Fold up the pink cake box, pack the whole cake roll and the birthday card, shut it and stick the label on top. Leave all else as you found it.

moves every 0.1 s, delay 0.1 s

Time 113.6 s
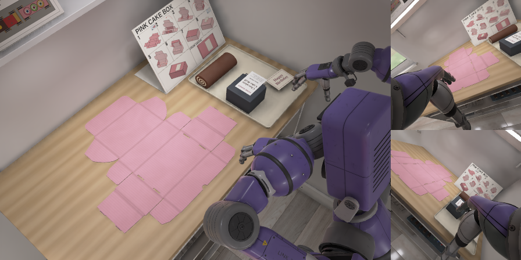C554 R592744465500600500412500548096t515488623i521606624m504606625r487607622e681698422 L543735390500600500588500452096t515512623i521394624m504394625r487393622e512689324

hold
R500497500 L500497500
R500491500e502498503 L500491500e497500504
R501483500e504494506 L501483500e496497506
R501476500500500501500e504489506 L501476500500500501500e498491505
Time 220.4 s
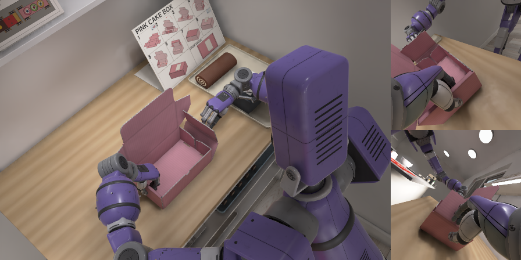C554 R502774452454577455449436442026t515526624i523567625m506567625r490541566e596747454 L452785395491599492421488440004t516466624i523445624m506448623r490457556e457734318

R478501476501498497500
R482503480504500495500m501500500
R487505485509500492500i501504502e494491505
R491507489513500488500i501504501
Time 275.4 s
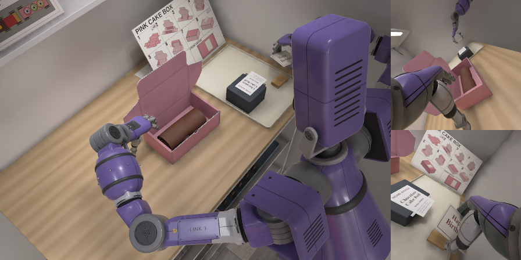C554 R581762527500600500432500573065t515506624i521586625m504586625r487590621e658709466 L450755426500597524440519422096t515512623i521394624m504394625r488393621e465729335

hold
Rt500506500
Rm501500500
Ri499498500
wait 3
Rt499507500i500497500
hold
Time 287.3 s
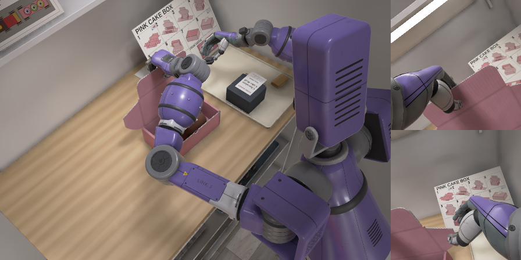C554 R503741511433564464453500588036t515521624i521572625m504572625r488573621e615731480 L464725475471591528566541437014t515469624i521440626m504440625r488438621e474715376

Lt500496500i500505500m500505500r500504500
Lt500496500i500506500m500505500r500504500
Lt500496500i500506500m500505500r500504500
L501501499502500503500t500496500m500504500r500505500
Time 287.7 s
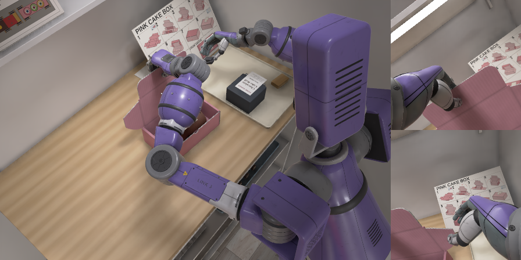C554 R503741511433564464453500588036t515521624i521572625m504572625r488573621e615731480 L464725475471591528566541437004t515465624i521446626m504446625r488443621e474714376

L503501497505500506500t500499500i500502499m500501500r500506500
L506503494509500510500t501492498i500505498m500501499r500508500
L508505492513500514500t501485495i499509496m500502498
L509506491516500517500t502482493i499510496m500504497r500503499
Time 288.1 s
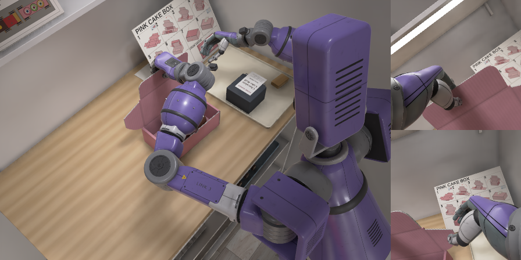C554 R503741511433564464453500588036t515521624i521572625m504572625r488573621e615731480 L465725473461584537561554441002t515465625i521448626m504448625r487448623e473717373

L509507492517500517500r501505498
L508507492517500517500i499508497e498521486
L507508493517500518500m500502499r501505498e500520488
L507510493517500518500e502522490
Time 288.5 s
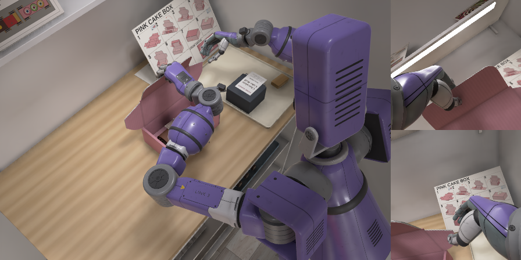C554 R503741511433564464453500588036t515521624i521572625m504572625r488573621e615731480 L469726470443562555545579457000t515464624i520448625m504449624r488449623e472726367

L507511493517500518500e504524492
L507513493517500518500e506524494
L507515493517500518500e508523496
L507519493517500518500e509522499
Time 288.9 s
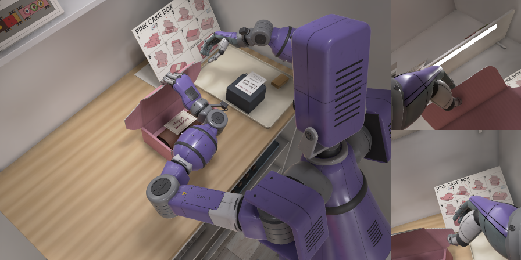C554 R503741511432564464453500588036t515521624i521572625m504572625r488573621e615731480 L471729467432532566523595478000t515464624i520448625m504449624r488449623e473735364

L506523494516500517500e511521502
L504527496512500513500
L502528498508500509500t501490497i500507498
L500530501504500504500t500498499i500503499m500502499r500502499
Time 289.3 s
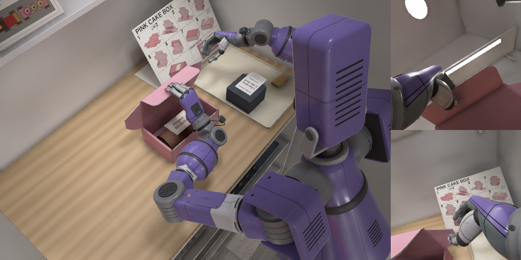C554 R503741511432564464453500588036t515521624i521572625m504572625r488573621e615731480 L474736465428504569502600497000t515461623i520448626m503447625r487447623e477743364

L497525503502500501500t500502501i500500499m500501500r500500499
L497517503t500502500i500499500m500499500r500499500
L498507502499500498500t500502500i500499500m500499500r500498500
L499497501496500496500t500502499i500499499m500499499r501498500
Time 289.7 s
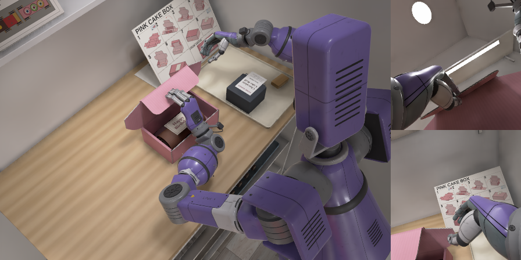C554 R503741511433564464453500588036t515521624i521572625m504572625r488573621e615731480 L474744465428499569500600500004t515464624i520444626m503445626r487445623e480748365

L499490500494500495500t500506500i500495499m500494499r500496499
L500485500494500494500t500509500i500485499m500489499r500489499e491488496
L501482499494500493500t500506501i500488499m501488500r500489499
L503481497494500493500m501491500r501491498
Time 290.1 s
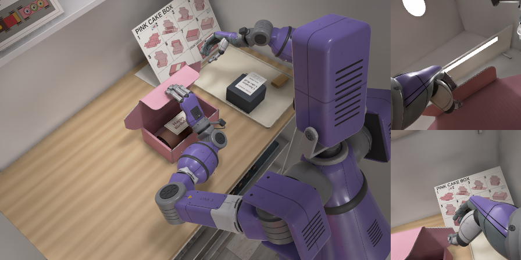C554 R503741511433564464453500588036t515521624i521572625m504572625r488573621e615731480 L474739465429510569507599493020t515471624i520435625m503436625r487437623e478745363

L505482494494500494500t500502501i501499500m501496500r501492498
L509483488496500496500t500507500i501496500m500496500r501488497
L513485482498500497500r500495500e494495491
L510489477499501495500i500497500r499500501e493496486
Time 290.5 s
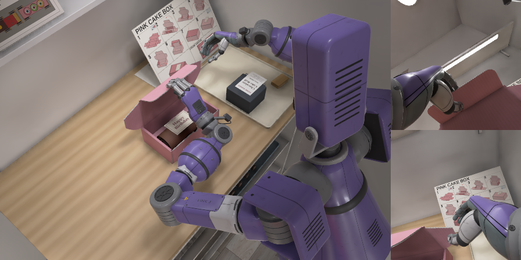C554 R503741511432564464453500588036t515521624i521572625m504572625r488573621e615731480 L477732461430521568515598486031t515475624i521429625m504429625r488425620e475742361

L502492474499502491500e492495479
L488496471499503485500e489493468
L476499470499505479500e487489458
L469501468498506475500e488484450
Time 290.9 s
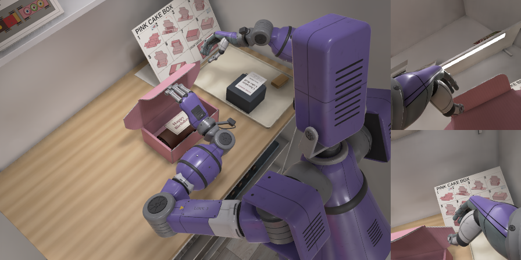C554 R503741511432564464453500588036t515521624i521572625m504572625r488573621e615731480 L476730450437533570530594483036t515479624i521427625m504427625r487427621e471739352

L469501469498506475500e491480447
L468501468498505475500e494476445
L468503469498505474500e498474446
L467504474498506474500e502474450
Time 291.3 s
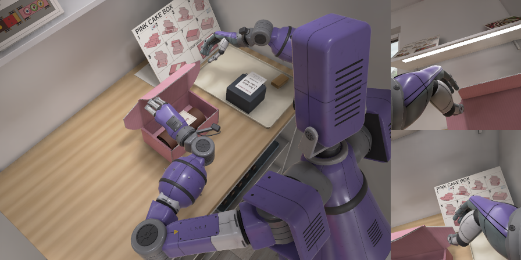C554 R503741511433564464453500588036t515521624i521572625m504572625r488573621e615731480 L463731437459555573560576476036t515479624i521427625m504427625r487427621e467732330

L466506480498506475500e504476459
L464509486498506475500
L464511492497506475500
L462511495497506474500
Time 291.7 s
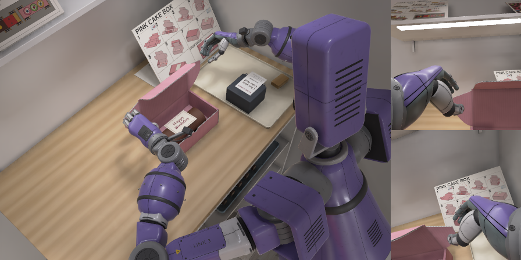C554 R503741511433564464453500588036t515521624i521572625m504572625r488573621e615731480 L450735430489567573581548468036t515479624i521427625m504427625r487427621e468722313

L464512498498505475500
L466511506498505475500
L471509515498505477500
L478505519499504481500
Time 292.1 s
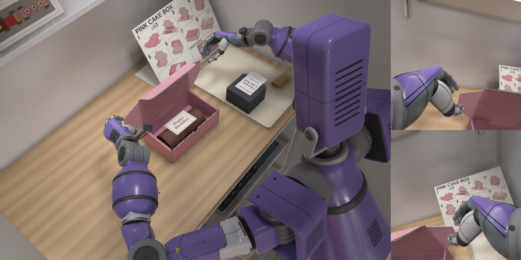C554 R503741511433564464453500588036t515521624i521572625m504572625r488573621e615731480 L436740431520568571590516460036t515479624i521427625m504427625r487427621e467717313

L486504517499503486500
L494502510
L498500503500500498500
L500500500
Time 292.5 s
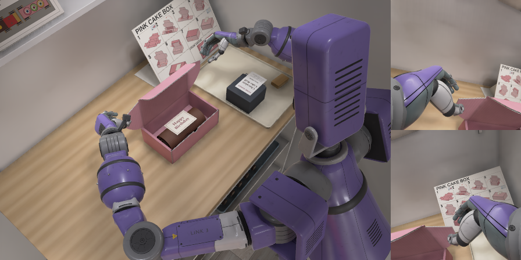C554 R503741511433564464453500588036t515521624i521572625m504572625r488573621e615731480 L431741437534564569590500456036t515479624i521427625m504427625r487427621e465716322

hold
R499501500
R495503501500499500500 L502503501500499500500e500497499
R489505500500498501500 L504506504500498501500
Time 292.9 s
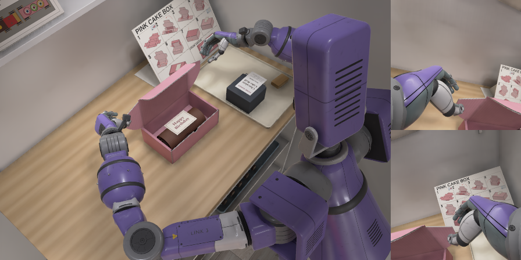C554 R503741511433564464452500588036t515521624i521572625m504572625r488573621e615731480 L431741437533564569590500456036t515479624i521427625m504427625r487427621e465716323

R485510497 L506510509
R483514494 L508514514500499500500
R483516492 L508516517
R484515491t500502500i500498500m500498500r500498500 L507515517t500497500i500501500m500502500r500502500
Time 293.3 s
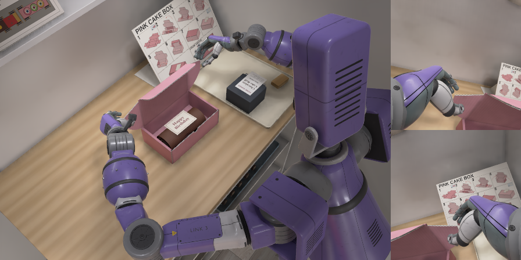C554 R496746509433564463451499587036t515521624i521572625m504572625r488573621e610733480 L434746441532564570591501458036t515479624i521427625m504427625r487427621e464717325

R489511494t500505500i500495500m500496500r500495500 L505511511t500495500i500504500m500505500r500504500
R493506496m500496500 L503507507r500504500
Rt500504500i500495500m500496500r500495500 Lt500496500i500504500m500505500r500504500
Rt500504500i500495500m500496500r500495500 L501501501t500496500i500504500m500505500r500504500
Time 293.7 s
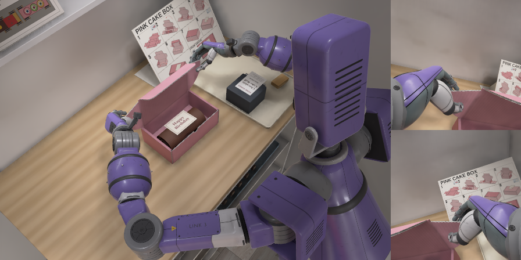C554 R492749507433564463451499587028t515525624i521568625m504569625r488568621e607736479 L436750446531564570591501458028t515474624i521431625m504432625r487431621e464719329

Rt500504500m500496500 Lm500505500r500504500
Rt500504500i500495500m500496500r500496500 Lt500497500i500504500m500505500r500504500
Rt500504500i500495500m500496500r500495500 Lt500496500i500504500m500505500r500504500
Rt500504500i500495500m500496500 Li500504500m500505500r500504500
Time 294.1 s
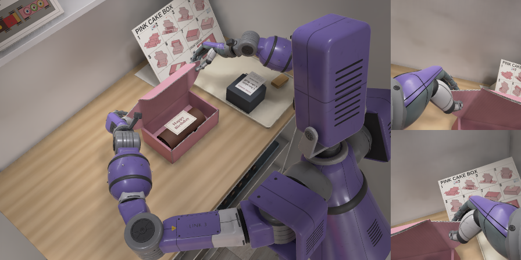C554 R492750507433564463451499587018t515530624i521562625m504564625r488563621e606736479 L436750446531564570591501458019t515471624i521435625m504438625r487436621e464720329

Rt500504500i500495500m500496500r500495500 Lt500496500i500504500m500505500r500504500
Rt500504500i500495500m500496500r500495500 Lt500496500i500504500m500505500r500505500
R501501498500502500500t500504500i500495500m500496500r500495500 L502500499500497500500t500496500i500504500m500505500r500505500
R503501495500505500500t500504500i500495500m500496500r500495500 L504500498500494500500t500496500i500504500m500505500r500505500
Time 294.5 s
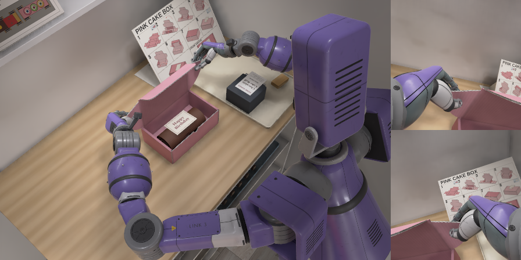C554 R492750507432564463451499587008t515534624i521556626m504559625r488558622e606736479 L436750446531564570591501459009t515466624i521440625m504444625r487440621e464720329

R505501491500511499500t500499500i500495500m500496500r500501500 L509501496500489500500t500496500i500504500m500505500r501500500
R507501488500516499500t500499500m500496500 L513501494500485500500t500501500i500504500m500500499
R507501486500518500500m500495501r500501499 L515501494500482500500i500504500m500500499r500499500
R506500486500519501500t500503499i500498499m500501500r500498499 L515500496500481500500i500505500e501507504
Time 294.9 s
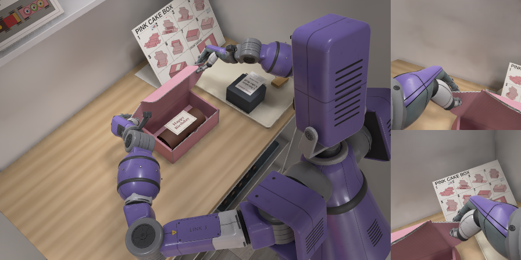C554 R494750504428565475467499594004t515534625i521551626m504554625r488559622e609738478 L439750443519564574597501475005t514465625i521445625m504445626r488440622e465722327

R503500484500520501500t501510498i499495498m500500499 L516500499501480500500t501497500i500501500e500507511
R501500484499520500500t502516495i499492497m500498497e487511495 L517500501501481500500t502490497i500502498m501503499r500503499
R500501483499519500500t503518494i499491496m500495497r501495498 L518501502500481499500t502484495i499505497m501504498r501505498
R498501482500519500500r501494498 L517501503500481499500t503482494i499506497m501506497r501506498
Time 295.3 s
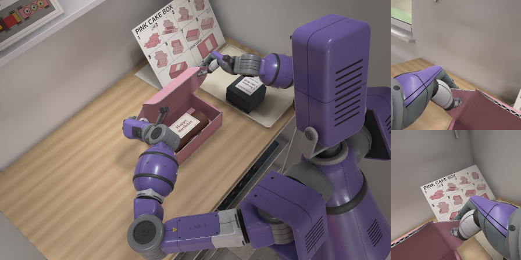C554 R496750499423564496495499600000t514537624i521549625m504555625r487561623e607743476 L445750443497564577600501503002t514463624i521448624m504445626r487439623e465725331

R496501481500519501500i499489495m500494498 L519501505500480500500t504486495m500508496
R494502479500519501500t504513496i499487495 L520502508501481500500t504488496i500508497
R492503478500519501500i498485494r500498499 L522503510501482500500t503490496i500510496
R491505478500517501500e465508486 L522504510501483501500e509508541
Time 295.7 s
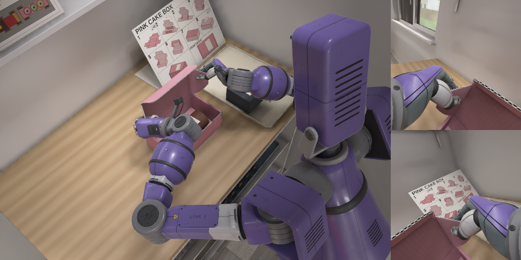C554 R496750493424563518523499597000t515539623i523552626m504553624r488555621e597748472 L451750444475563574595501531000t515459623i521446625m504446625r488444621e466730343

R495508480501512502500t502513495i498487494m501498499 L521508506502488502500i499510496m501504498
R501512482503507503500 L519511502503493503500
R506516484503503504500t501514495i503485494m500501500 L518515497503497503500t499488496m500502500
R507518485503500504500t499512495 L516518495503500503500
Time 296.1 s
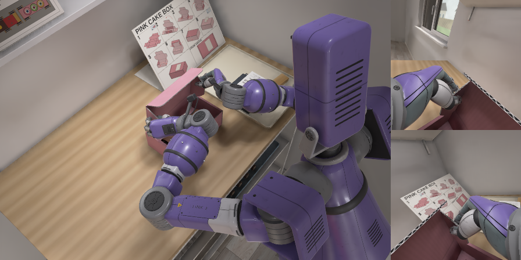C554 R496752486426558533539497592000t517539624i519555626m505552624r488555620e588752467 L457752444460558571588503547000t517460623i521444626m504447624r488444621e469734354

R507520487503499504500 L515521494503502504500t498490497m500503499e508524493
R506522489503498504500t498508497i500487496 L512523495503502504500e510528491
R504520492503498503500t499503499i500495499 L509521497503501503500e510524492
R502515494502498502500t500499500i500499499 L506516498502501502500e507517493
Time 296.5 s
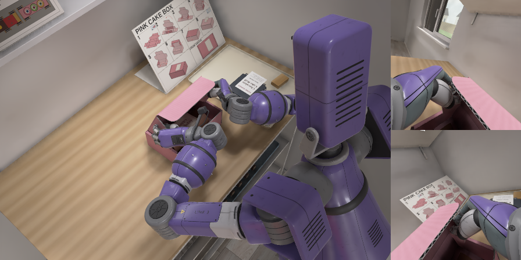C554 R500759481422551537540495592000t518540623i519556627m504552624r488555620e593757465 L462758440456551574588506547000t517459623i521443626m504447625r488444621e472742351

R500508496t500498500i500500499m500502500r500502500 L504510499t497491496i499515494m500504498
R499504498500499500500t500498500i500502500m500503500r500503500
Rt500498500i499502499m500504500r500504500
Rt499495500i499507499m500507501r500506500 Lt497491496i499513495
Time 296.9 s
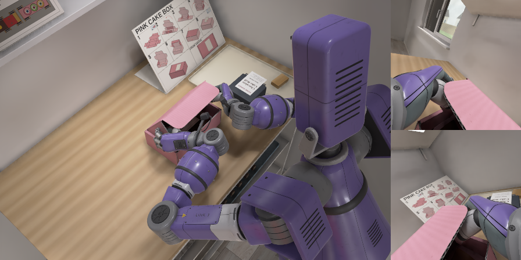C554 R501761480421549537539494592004t518536624i519557627m504554624r488557620e596759464 L463760439455549575588507548000t517460623i521444625m504447625r488444621e474746349

Rt498490500i501512497m500509501r500508501
Rt498492500i502511495m500508501r500505501 Li499515494
R499501500t498497501i502508496
R500501501i502504498m500502501r500501500 L500504501t497490497i498513495e503505497
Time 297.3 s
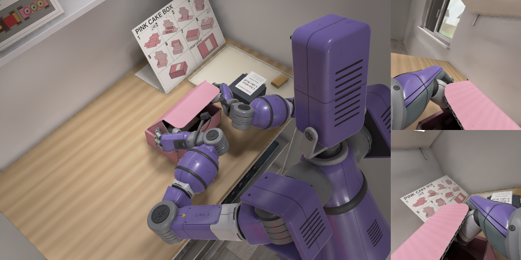C554 R501761480421549537539494592023t516528624i520569624m504564625r488565621e596759464 L463761439456549575588506548000t516461623i522445625m504448625r488444621e474746349

R501501502i502499501 L499504500t496489496i498511495m500502499e504508496
Ri501495502 L499504499i498513494e503507495
R501501501i500494502 L499504499e503507496
R501499501i499495501m500499499 Le504507497
